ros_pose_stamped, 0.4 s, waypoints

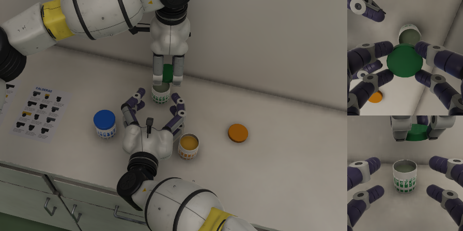R 746 378 102, 80 56 -21, 57 -82 0, 84, tips 30 -55 234, 29 55 234, -29 55 234, -29 -55 234. L 819 409 182, 1 0 -100, 73 68 0, 36, tips 30 28 234, 29 -33 234, -29 -35 234, -29 32 234. Camera 263 -55 1110, 41 31 -86, 68 -73 6
right_pose: {position: {x: 0.7458, y: 0.3777, z: 0.1023}, orientation: {x: -0.743, y: -0.234, z: -0.599, w: 0.186}}
right_gripper: {position: 0.0835}
right_thumb: {thumb_x: 0.0295, thumb_y: -0.0546, thumb_z: 0.2344}
right_index: {index_x: 0.0295, index_y: 0.0546, index_z: 0.2344}
right_middle: {middle_x: -0.0295, middle_y: 0.0546, middle_z: 0.2344}
right_ring: {ring_x: -0.0295, ring_y: -0.0545, ring_z: 0.2344}
left_pose: {position: {x: 0.8195, y: 0.4091, z: 0.1822}, orientation: {x: 0.400, y: 0.917, z: 0.000, w: 0.003}}
left_gripper: {position: 0.0361}
left_thumb: {thumb_x: 0.0298, thumb_y: 0.0284, thumb_z: 0.2341}
left_index: {index_x: 0.0295, index_y: -0.0333, index_z: 0.2337}
left_middle: {middle_x: -0.0295, middle_y: -0.0348, middle_z: 0.2342}
left_ring: {ring_x: -0.0295, ring_y: 0.0323, ring_z: 0.2342}

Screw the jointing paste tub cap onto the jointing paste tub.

right_pose: {position: {x: 0.8013, y: 0.4164, z: 0.0600}, orientation: {x: -0.741, y: -0.235, z: -0.600, w: 0.190}}
right_gripper: {position: 0.0841}
right_thumb: {thumb_x: 0.0295, thumb_y: -0.0548, thumb_z: 0.2345}
right_index: {index_x: 0.0295, index_y: 0.0550, index_z: 0.2345}
right_middle: {middle_x: -0.0295, middle_y: 0.0550, middle_z: 0.2345}
right_ring: {ring_x: -0.0295, ring_y: -0.0549, ring_z: 0.2345}
left_pose: {position: {x: 0.8188, y: 0.4279, z: 0.1598}, orientation: {x: 0.051, y: 0.999, z: 0.002, w: 0.000}}
left_gripper: {position: 0.0212}
left_thumb: {thumb_x: 0.0296, thumb_y: 0.0206, thumb_z: 0.2317}
left_index: {index_x: 0.0295, index_y: -0.0214, index_z: 0.2302}
left_middle: {middle_x: -0.0295, middle_y: -0.0208, middle_z: 0.2305}
left_ring: {ring_x: -0.0295, ring_y: 0.0196, ring_z: 0.2305}
